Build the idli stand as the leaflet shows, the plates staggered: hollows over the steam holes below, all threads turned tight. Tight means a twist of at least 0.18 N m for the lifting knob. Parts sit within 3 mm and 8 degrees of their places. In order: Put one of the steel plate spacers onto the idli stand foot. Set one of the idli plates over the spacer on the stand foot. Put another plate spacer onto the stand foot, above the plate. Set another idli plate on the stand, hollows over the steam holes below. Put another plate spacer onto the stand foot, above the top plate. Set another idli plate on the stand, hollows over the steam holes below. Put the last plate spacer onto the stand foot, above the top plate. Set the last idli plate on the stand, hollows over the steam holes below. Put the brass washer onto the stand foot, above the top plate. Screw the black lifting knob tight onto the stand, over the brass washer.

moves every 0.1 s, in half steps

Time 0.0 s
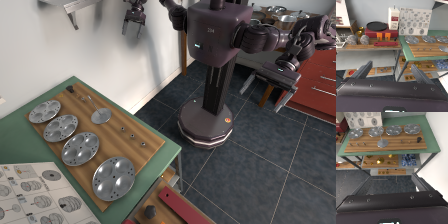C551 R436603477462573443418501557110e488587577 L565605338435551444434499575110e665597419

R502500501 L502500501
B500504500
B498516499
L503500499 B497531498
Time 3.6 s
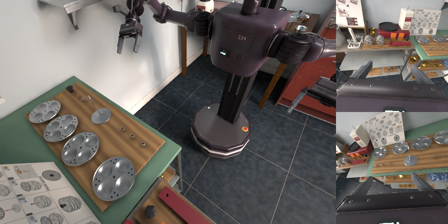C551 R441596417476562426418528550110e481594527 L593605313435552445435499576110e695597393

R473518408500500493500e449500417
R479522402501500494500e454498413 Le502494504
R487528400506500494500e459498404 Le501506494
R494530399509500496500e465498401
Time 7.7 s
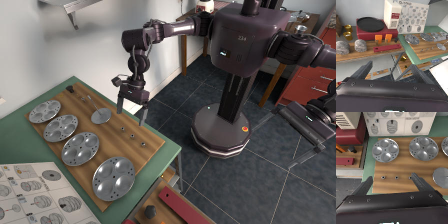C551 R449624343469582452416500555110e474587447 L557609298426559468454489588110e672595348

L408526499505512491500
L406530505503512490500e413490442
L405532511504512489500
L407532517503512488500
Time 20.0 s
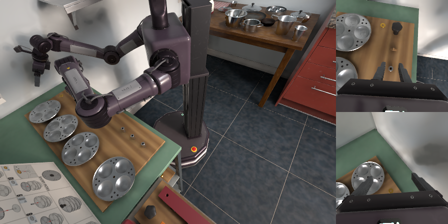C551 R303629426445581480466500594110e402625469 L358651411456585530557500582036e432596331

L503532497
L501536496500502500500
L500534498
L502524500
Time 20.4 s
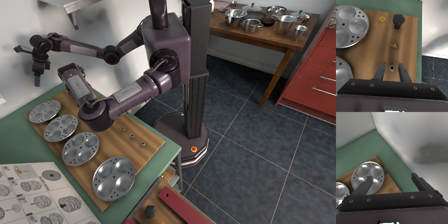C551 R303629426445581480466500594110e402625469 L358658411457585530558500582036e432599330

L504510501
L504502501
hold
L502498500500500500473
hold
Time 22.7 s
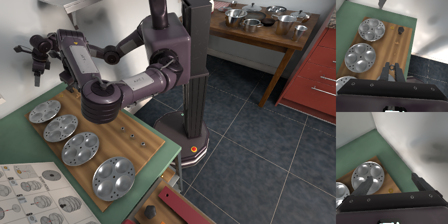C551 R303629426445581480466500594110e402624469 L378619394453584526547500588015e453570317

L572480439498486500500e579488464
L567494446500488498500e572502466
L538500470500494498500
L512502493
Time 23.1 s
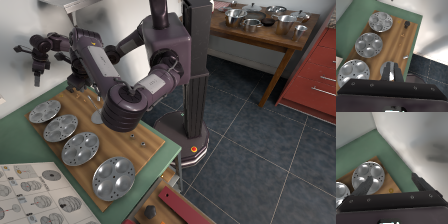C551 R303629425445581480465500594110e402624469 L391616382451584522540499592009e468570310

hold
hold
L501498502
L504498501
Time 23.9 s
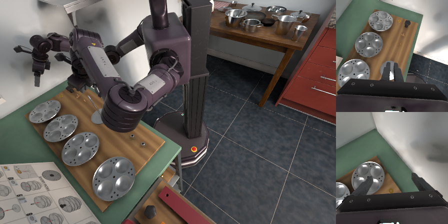C551 R303629426445581480466500594110e402624469 L391617382451585521540500592009e468570310

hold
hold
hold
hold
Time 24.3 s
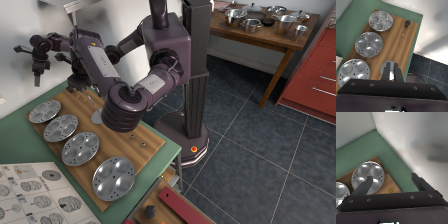C551 R303629426445581480466500594110e402624469 L391617382451585521540500592009e468570310

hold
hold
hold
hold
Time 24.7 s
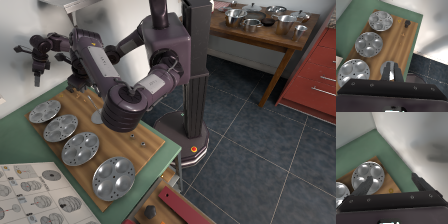C551 R303629426445581480466500594110e402624469 L391617382451585521540500592009e468570310

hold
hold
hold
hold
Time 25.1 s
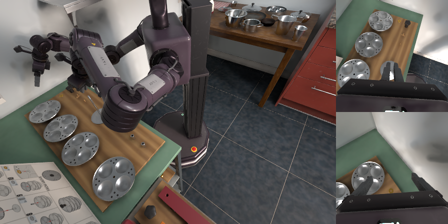C551 R303629426445581480466500594110e402624469 L391617382451585521540500592009e468570310

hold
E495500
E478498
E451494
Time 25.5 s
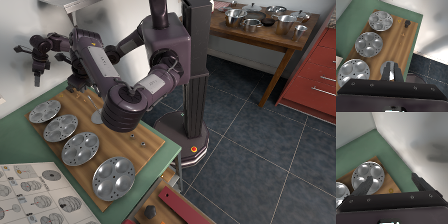C551 R303629426445581480466500594110e402624469 L391617382451585521540500592009e468570310

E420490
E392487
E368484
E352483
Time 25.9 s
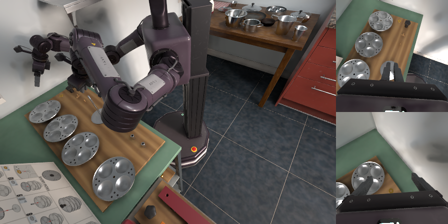C551 R303629426445581480466500594110e402624469 L391617382451585521540500592009e468570310

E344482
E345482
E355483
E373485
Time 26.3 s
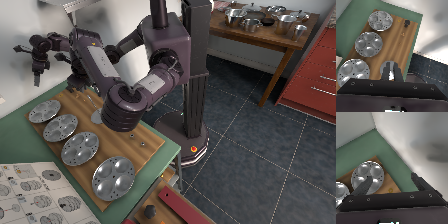C551 R303629426445581480466500594110e402624469 L391617382451585521540500592009e468570310

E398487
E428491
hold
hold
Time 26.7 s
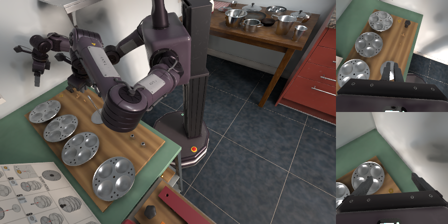C551 R303629426445581480466500594110e402624469 L391617382451585521540500592009e468570310

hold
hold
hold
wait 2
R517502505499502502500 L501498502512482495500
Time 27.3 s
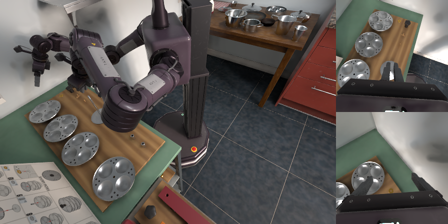C551 R303629426445581480466500594110e402624469 L391617382451585521540500592009e468570310

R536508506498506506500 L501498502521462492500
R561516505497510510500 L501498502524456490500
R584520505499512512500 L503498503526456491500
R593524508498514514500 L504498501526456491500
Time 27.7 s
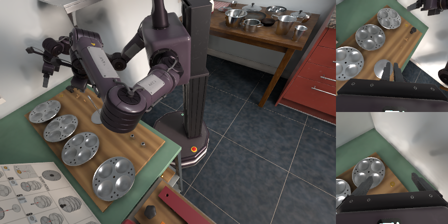C551 R315632427438577483472499596110e411639470 L391617383451584522509480598009e467571309

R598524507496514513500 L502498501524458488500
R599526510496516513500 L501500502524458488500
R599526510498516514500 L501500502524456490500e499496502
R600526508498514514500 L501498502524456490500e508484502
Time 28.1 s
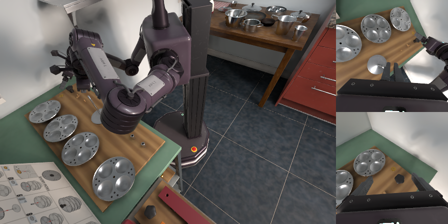C551 R334637428429569488483499598110e424656479 L391617382451585522479465591009e467571309

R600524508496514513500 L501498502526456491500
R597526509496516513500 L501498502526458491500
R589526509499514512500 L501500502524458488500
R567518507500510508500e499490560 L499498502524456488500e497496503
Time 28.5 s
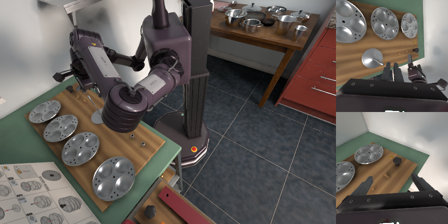C551 R356643429420560495494499600110e429659497 L391617383451584522448452570009e467570310

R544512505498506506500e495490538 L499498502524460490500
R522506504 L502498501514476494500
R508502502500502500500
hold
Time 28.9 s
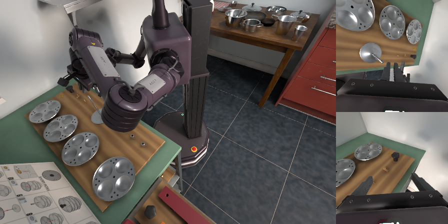C551 R364645429418557498498500600110e429658502 L391617382451585521430448548009e468570310

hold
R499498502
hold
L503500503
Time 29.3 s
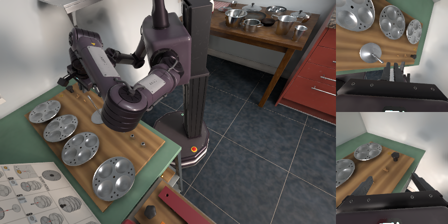C551 R364645429418557499498500600110e429658502 L391617382452585521430448549009e468570310

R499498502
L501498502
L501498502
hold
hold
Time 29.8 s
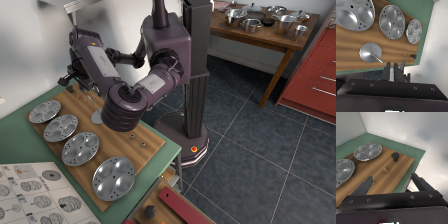C551 R364645430418557499498500600110e429658502 L391617383452585521430448549009e468570310

B500499498
B498497493
B496495486
B494492479
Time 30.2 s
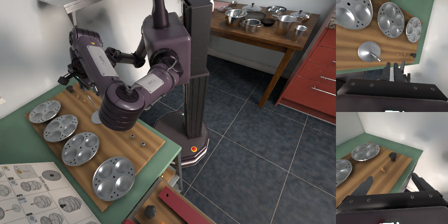C551 R364645433418557500500500600110e431658504 L390617386452585523431448550009e465570312

B491489472
B489487466
B487484459
B486482453
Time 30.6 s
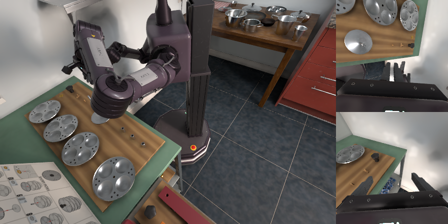C551 R369645454419557509511500599110e442658518 L389617404455585527437448557009e456570322

B484480447
B482478441
B480476436
B478475432
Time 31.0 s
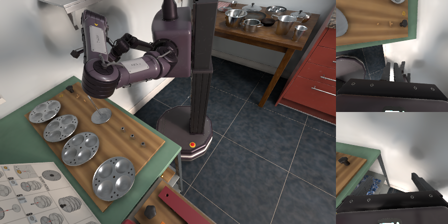C551 R378645483421557521526500597110e465658537 L391617431460585534446448566009e443570343

B477474429
B477472426
B476471423
B475471421
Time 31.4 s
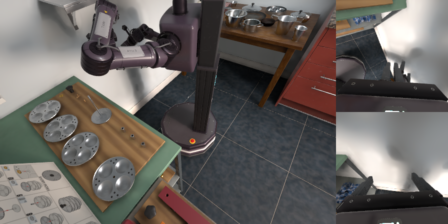C551 R404645527429557541550500587110e498658556 L403617473469585543465448578009e432570371

B474471419
R504498499 B474470419
B474470418
B474470418
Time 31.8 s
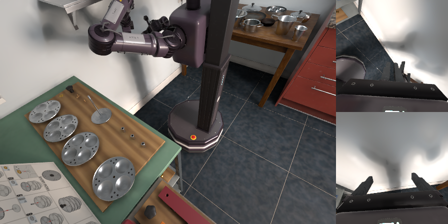C551 R440645562441557557570500572110e538658567 L426617511481585549486448584009e428570405

B474470420
B475471422
B476472424
B477473428
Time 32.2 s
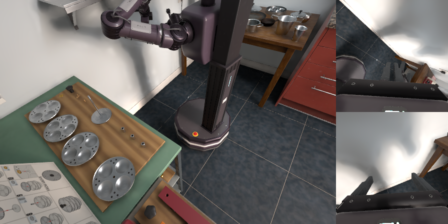C551 R483645587457557570585500552110e578658568 L456617541494585553507448585009e432570437

B479475432
B480476435
B481478440
B483480445
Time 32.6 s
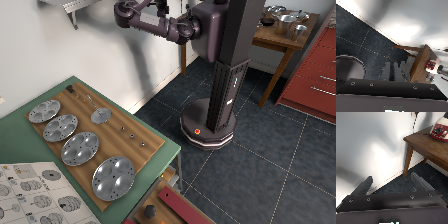C551 R522645599472557577594500534110e611658561 L486617559505585553524448582009e441570463

B485482451
B487483457
B489486463
B491488470
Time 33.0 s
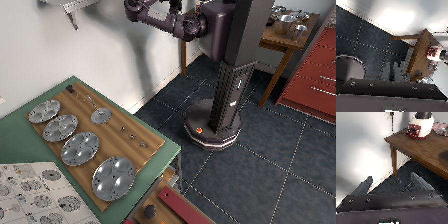C551 R549645603483557580598500521110e632658552 L508617568512585552535448578009e451570479

B493491477
B495494483
B497497490
hold
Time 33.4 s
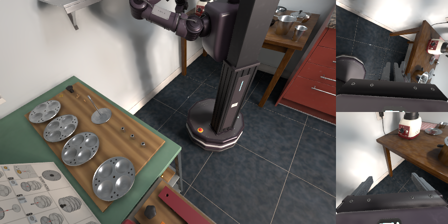C551 R560645603487557581599500515110e640658548 L517617570515585551539448576009e455570485

hold
hold
E510502
E532505
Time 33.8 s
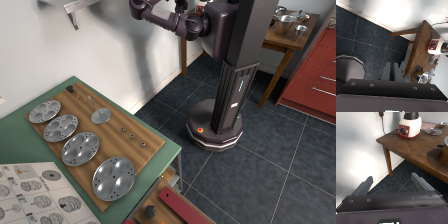C551 R559645603488557581599500515110e640658548 L517617570515585551539448576009e455570484

E561509
E592514
E619518
E639521
